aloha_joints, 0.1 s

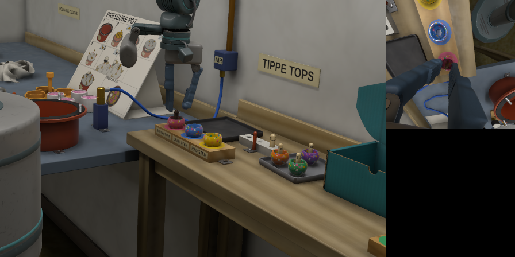R joints 5 41 104 0 35 -46, 572 -46 77, 0 0 -100, -65 76 0, 20. Torso joints 255. Camera -554 -955 442, 77 58 -28, 61 -79 5
[0.085, 0.713, 1.821, 0.004, 0.608, -0.801, 0.22, 0.255]

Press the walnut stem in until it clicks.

[0.088, 0.739, 1.816, 0.005, 0.588, -0.803, 0.22, 0.255]
